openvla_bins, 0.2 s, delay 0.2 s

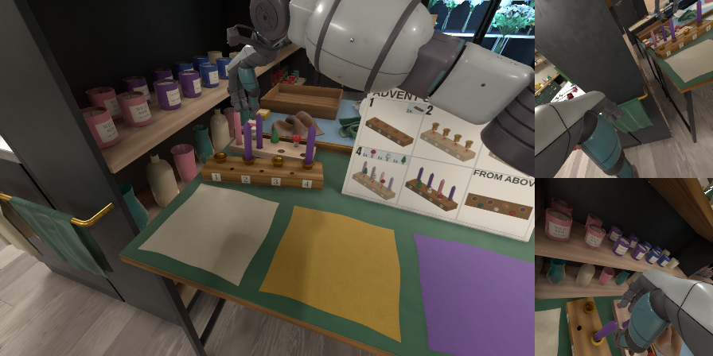R -57 -188 636, 1 79 61, -55 -51 67, 44, tips 21 26 153, 30 90 154, 6 90 154. L -582 121 324, 0 80 60, -7 60 -80, 119, tips 21 13 152, 30 -130 154, 6 -130 154. Base. Head 4 37. Camera 446, 0 -80 -60

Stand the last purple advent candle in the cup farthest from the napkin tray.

134 112 151 127 138 138 95 128 128 128 128 128 128 128 128 128 128 128 128 128 128 128 255 128 128 128 128 128 128 128 128 128 128 128 128 128 128
